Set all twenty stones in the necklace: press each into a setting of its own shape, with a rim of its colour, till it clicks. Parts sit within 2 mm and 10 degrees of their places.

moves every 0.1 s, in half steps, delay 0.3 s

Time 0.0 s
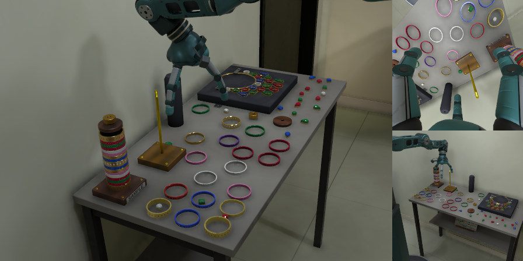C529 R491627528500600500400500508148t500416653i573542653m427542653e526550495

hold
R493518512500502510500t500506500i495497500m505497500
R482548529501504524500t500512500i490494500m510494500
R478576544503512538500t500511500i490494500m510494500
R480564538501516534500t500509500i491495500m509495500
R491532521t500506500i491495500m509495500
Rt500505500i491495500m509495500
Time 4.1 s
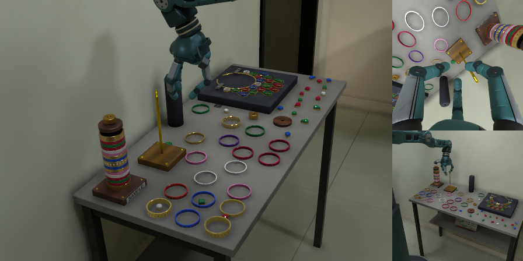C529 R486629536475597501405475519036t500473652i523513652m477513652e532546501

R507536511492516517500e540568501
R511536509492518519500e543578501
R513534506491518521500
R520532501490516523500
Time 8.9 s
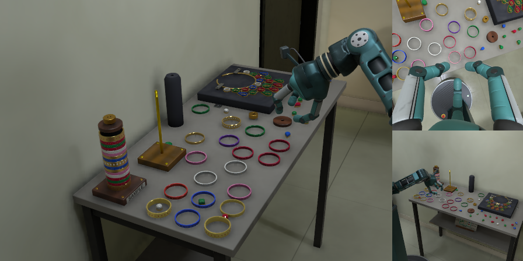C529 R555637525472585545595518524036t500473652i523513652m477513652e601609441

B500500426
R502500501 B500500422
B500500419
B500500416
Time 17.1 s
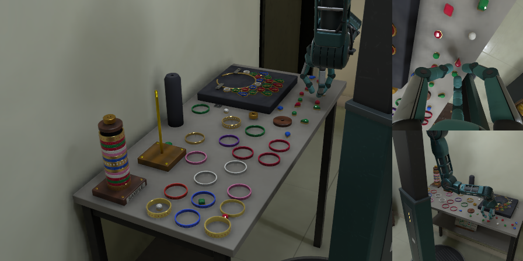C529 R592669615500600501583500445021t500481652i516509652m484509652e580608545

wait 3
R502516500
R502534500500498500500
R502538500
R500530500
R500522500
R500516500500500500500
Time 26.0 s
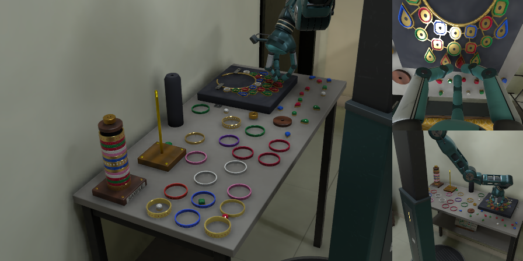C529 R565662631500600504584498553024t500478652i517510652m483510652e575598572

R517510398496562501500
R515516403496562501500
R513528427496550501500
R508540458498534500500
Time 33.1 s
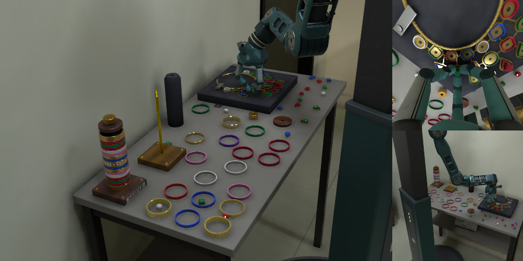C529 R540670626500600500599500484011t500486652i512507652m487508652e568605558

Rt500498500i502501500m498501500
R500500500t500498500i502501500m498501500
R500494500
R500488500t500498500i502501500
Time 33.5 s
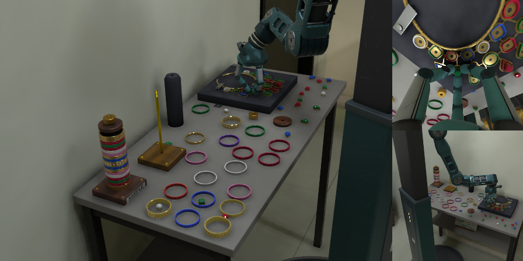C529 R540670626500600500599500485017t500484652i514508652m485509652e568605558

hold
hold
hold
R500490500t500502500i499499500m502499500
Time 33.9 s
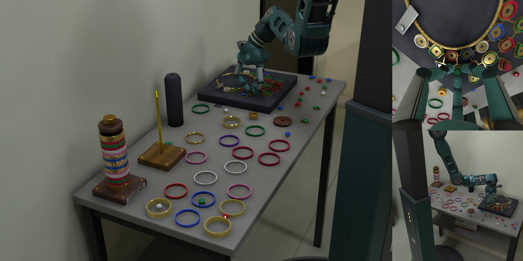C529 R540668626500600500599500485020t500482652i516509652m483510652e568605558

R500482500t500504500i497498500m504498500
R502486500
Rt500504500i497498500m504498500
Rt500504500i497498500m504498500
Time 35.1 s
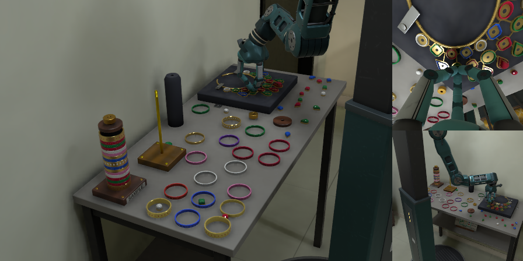C529 R541667625500600500599500485001t500492652i508505653m492505653e568605558

R505534493
Rt500506497i492495495m509495495
Rt500505498i493496496
hold
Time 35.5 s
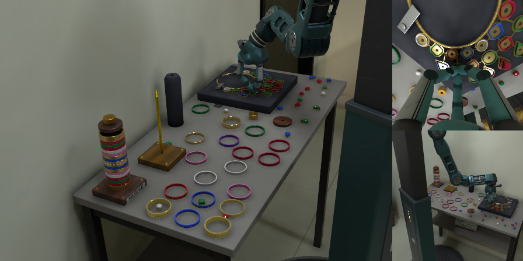C529 R540668625499600502599501485001t500492651i508505652m492505653e568605557

hold
R502504498
R497478496
R474462476500498498500
R449458447506496499500t500505498i493496496
R433466423508494501500t500506497i492495495m509495495
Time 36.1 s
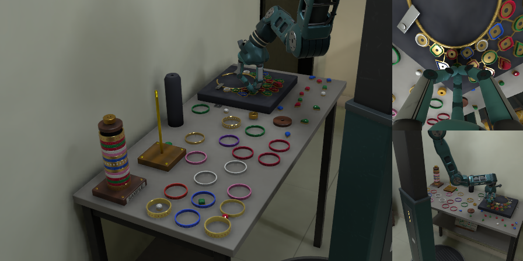C529 R541667625500600501599500485000t500493652i507504652m493504652e568605557

R441476432506494501500t500507497i491495495m510494495
R468490466t500508496i490494494m511494494
Ri489494494m512493493
Rt500509495i488493493m513493492
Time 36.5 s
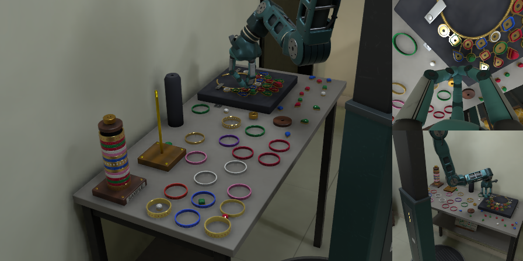C529 R530660614500600505599500489000t500493652i507504652m493504652e567608546

Rt500506497i492496496m508495495
R500500498t500502499i497498498m504498498
Rm503498498
R493498491t500502499i497498498
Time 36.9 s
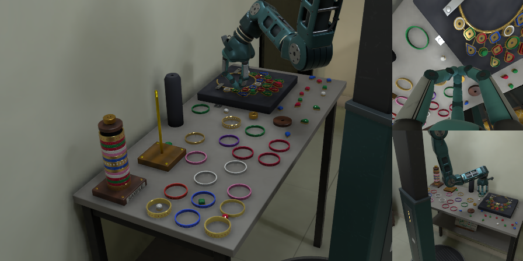C529 R528659612500600505599501489000t500493652i506504652m494504652e567608545

R471498468502498500500
R446498442504496499500
R427496422506494501500
R420494413506494501500
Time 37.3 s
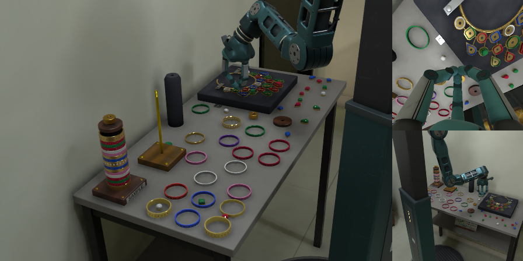C529 R527659611500600505599501489000t500492652i507504652m493504652e567608545

R417496410509494503500
R417498412509494503500
R418500414507494503500
R418504414505494503500
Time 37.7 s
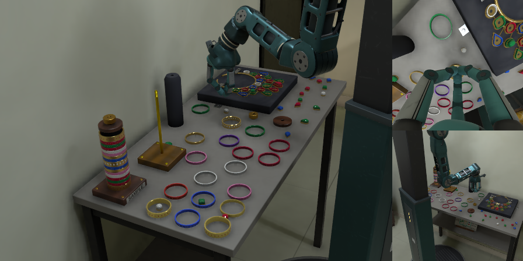C529 R513658596500600509600501493000t500492652i507504652m493504652e568609536

R414512416
R413522420496500503500
R414536426486502500500
R420544440480506499500
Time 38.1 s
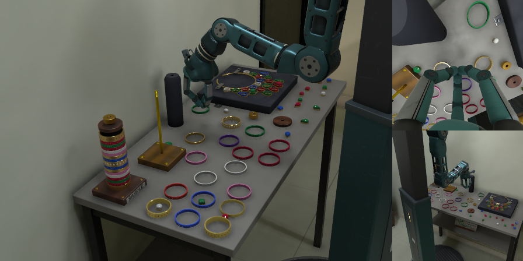C529 R493658575498599515600502498000t500492652i507504652m493504652e567610532

R436542455479506497500
R459532472486506498500
R482516487492504499500
hold
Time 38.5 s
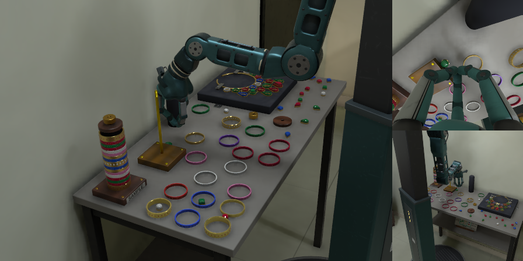C529 R476666561499600505600501495000t500492652i507504652m493504652e555608535

Rt500503499
hold
hold
R498500500
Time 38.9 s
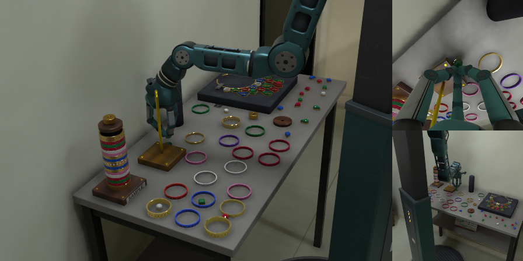C529 R472669558500600500600500493000t500492652i507504652m493504652e552607536

hold
hold
hold
R503514506
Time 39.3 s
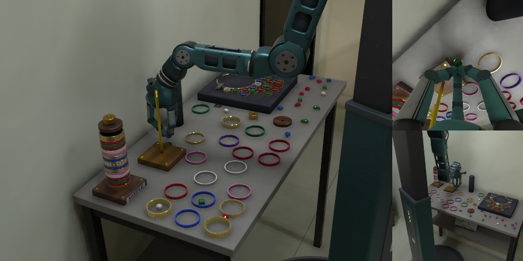C529 R472669558500600500600500493000t500492652i507504652m493504652e552607536

R504528510
R501528508
R501520504
R500514500
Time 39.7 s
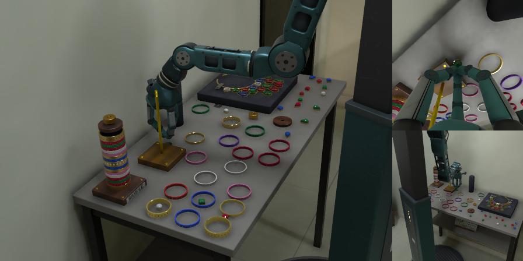C529 R472671558500600500600500493000t500492652i507504652m493504652e552607536

R500510502
R504506510
R507504519
R510506525
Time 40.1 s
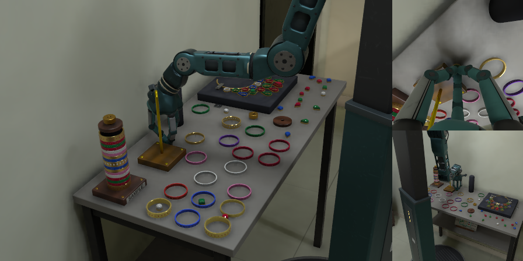C529 R472675559500600500600500493000t500492652i507504652m493504652e551607537

R510504527
R512504526
R512504524
R509504517
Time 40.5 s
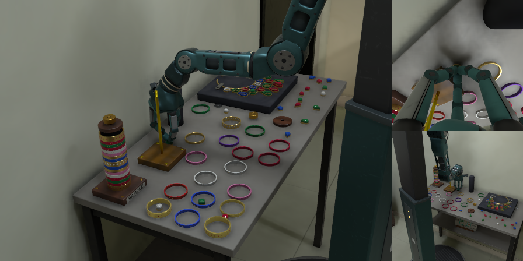C529 R474675563500600500600500493000t500492652i507504652m493504652e552607538

hold
hold
hold
R500490500t500501499i498499499m502499499
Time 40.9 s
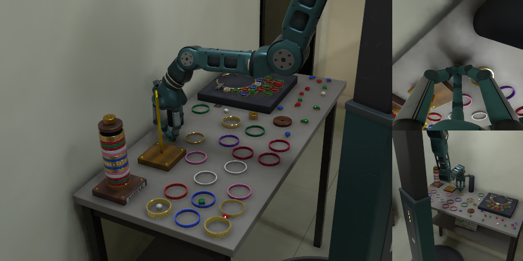C529 R475675567500600500600500493000t500492652i507504652m493504652e552607539

R500474500t500492500i506503500m494503500
R500470498t500482500i515508500m485509500
R499476496t500481500i517510500m483510500
Rt500487500
hold
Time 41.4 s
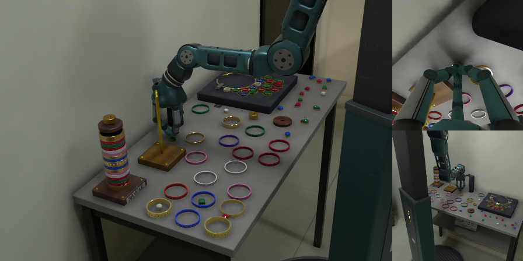C529 R475672567500600500600500493006t500488652i510506652m491505652e553607538

hold
hold
hold
hold
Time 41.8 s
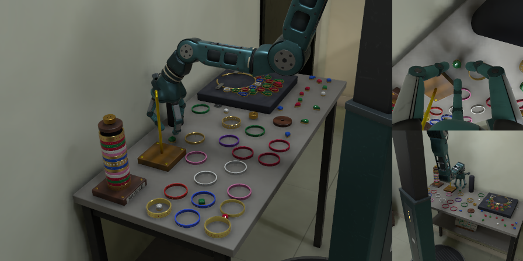C529 R475670566500600500600500493039t500472652i524514652m476514652e553607538

R500498500
hold
hold
hold
R500518498t500505500i497498500m504498500
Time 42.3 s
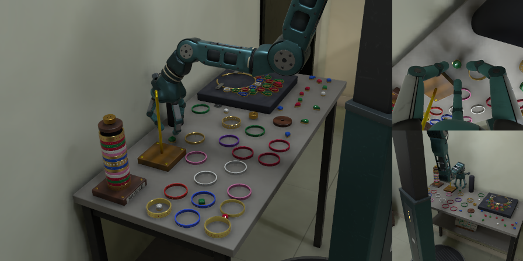C529 R475669566500600500600500493041t500471652i525515652m475514652e553607538

R499534494
R499538494t500505500
R500532498t500505500i497498500m504498500
R500524500t500505500i497498500
R500514500t500505500i497498500m504498500
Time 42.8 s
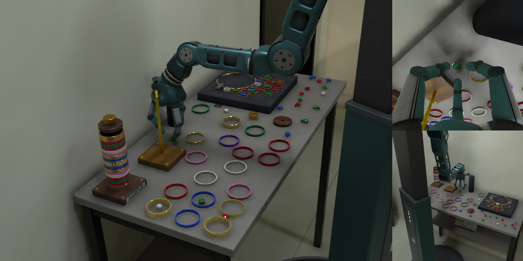C529 R475674566500600500600500493034t500476652i523513652m478513652e552607538

R500506500t500505500i497498500m504498500
Rt500505500i497498500m504498500
Rt500505500i497498500m504498500
Rt500501500i501500500m501500500
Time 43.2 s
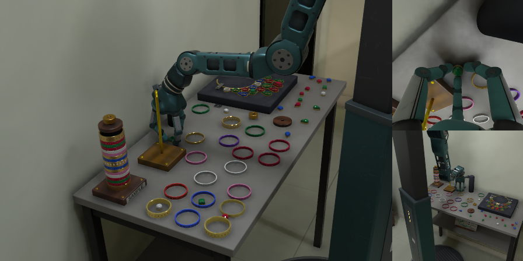C529 R474678566500600500600500493025t500481652i520511652m482511652e551607538

Rt500503498i496498498m504497498
Rt500506496i492495496m509495495
hold
hold
R500478500m507496497
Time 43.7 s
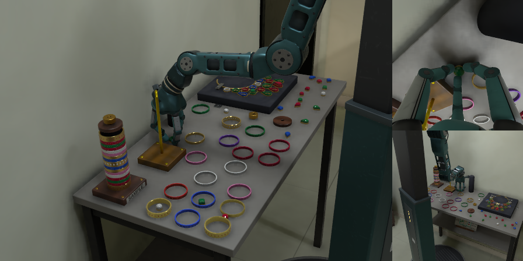C529 R474678566500600500600500493020t500484652i518510652m484509652e551607538

R502454502502496500500
R515436506516482496500
R537430515527468492500
R558436534527462492500
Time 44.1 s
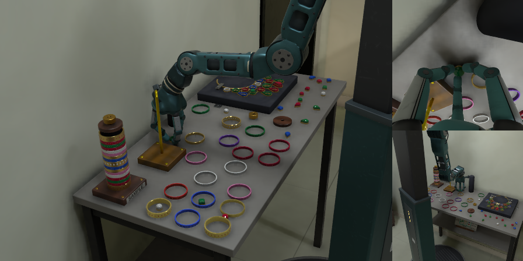C529 R475675566500600500600500493019t500485652i517510652m484509652e552607538

R573448553519466495500
R581466568510474496500
R583480576502480498500
R583490580497482496500
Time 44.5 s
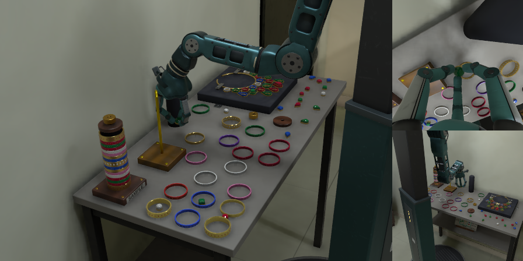C529 R484662571502598517599495515019t500485652i517510652m484509652e561609535

R583496580493484497500
R581502580491488497500
R581506580491488497500
R584508582491488497500
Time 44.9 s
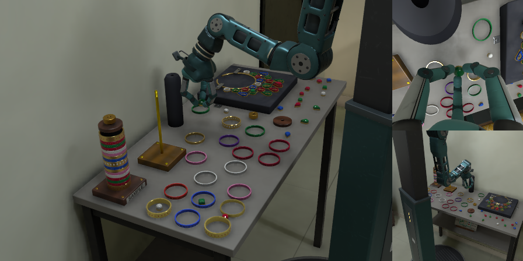C529 R502658587501598518595494530019t500485652i517510652m484509652e565609537

R584508584491490497500
R584508582491490497500
R581508580492490499500
R581510580492490499500
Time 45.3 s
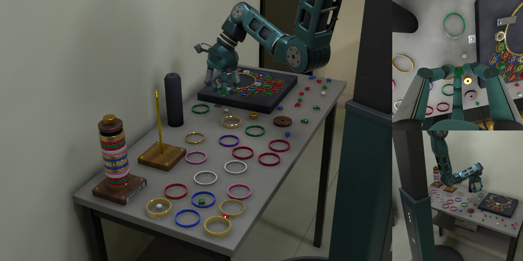C529 R517659602500599512593496538019t500485652i517510652m484509652e565608544

R583510580493490497500
R583510580493490497500
R579510577494492499500
R562508563494494499500
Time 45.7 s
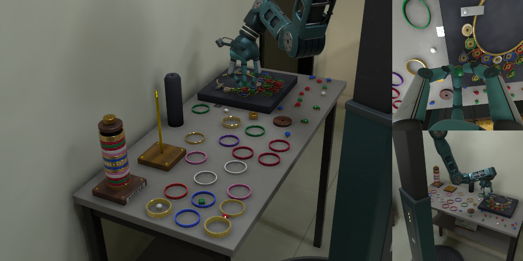C529 R537661621499600505589498545019t500485652i517510652m484509652e567602564

R545506542496494499500
R523502521
hold
hold
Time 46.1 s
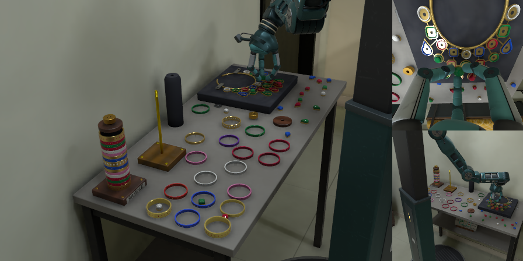C529 R552663636499600500586500551019t500485652i517510652m484509652e571592581

hold
hold
hold
R500514498
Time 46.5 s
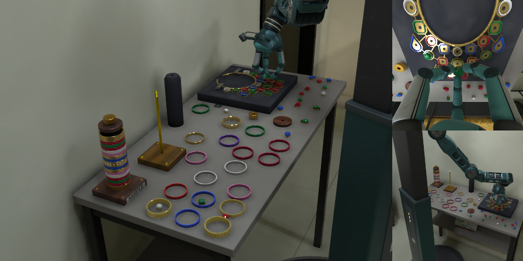C529 R554663638500600500586500552019t500485652i517510652m484509652e571591582

R497528496
R497528496
R498522498
R500516500
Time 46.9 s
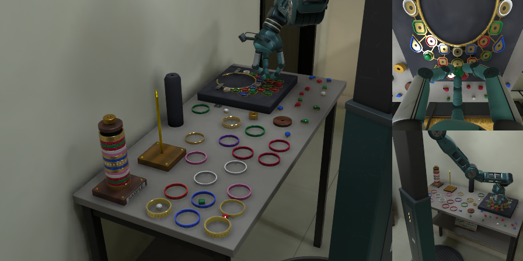C529 R554665637500600500586500551019t500485652i517510652m484509652e571591583

R500510500
hold
R500502500t500505498m508496496
hold
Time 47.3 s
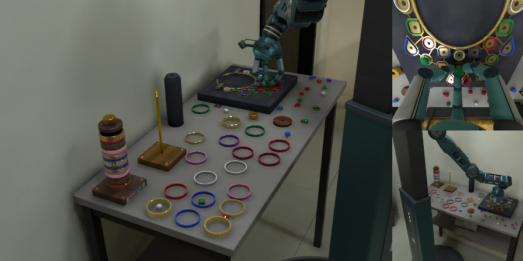C529 R553669637500600500586500552019t500485652i517510652m484509652e571590584

hold
Rt500504499i494497498m506497498
R500500500500498500500t500501499i498499499m502499499
Rt500499500i501500500m499500500
